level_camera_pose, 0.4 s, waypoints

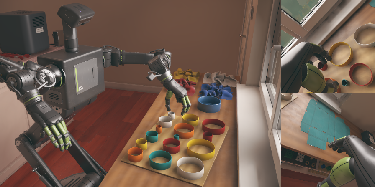R -290 492 796, 0 100 0, 87 0 -50, 96, tips 15 -12 123, 21 106 124, 4 106 125, -13 107 122, -28 104 102. L 155 538 1108, 0 100 0, -88 0 47, 51, tips 15 -13 124, 24 -80 125, 6 -80 125, -10 -40 66, -22 -39 60. Base. Camera 728, 0 38 92, 100 1 0
R427623449500600500587500450096t500500500i500500500m500500500r500500500l500500500 L539635527500600500412500547051t500500500i500500500m500500500r500500500l500500500 B500500500

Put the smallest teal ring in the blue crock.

L542654535500600500411500545032t500491499i500507500m500506499l501501499
